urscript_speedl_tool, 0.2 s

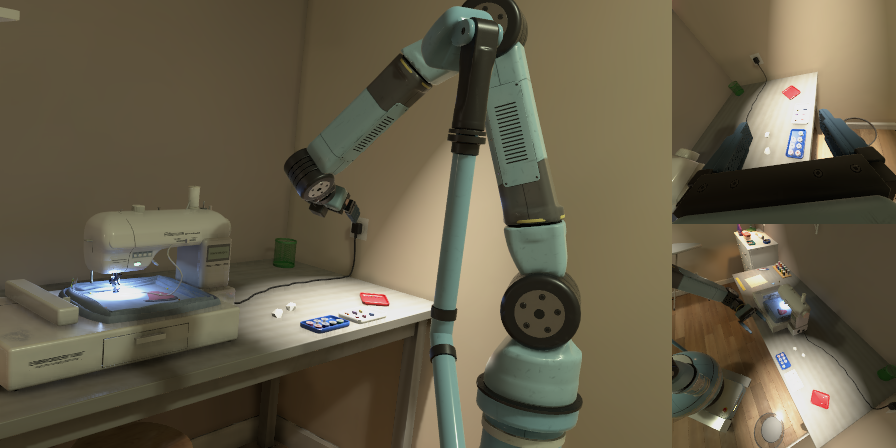R 18 188 1513, 28 40 87, 91 19 -38, 94. Camera 526, 2 15 99, 99 -10 0

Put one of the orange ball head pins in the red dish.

speedl(in_tool([-0.001, -0.001, 0.002, 0.00, 0.00, 0.00]), a=5)
rq_move(109)
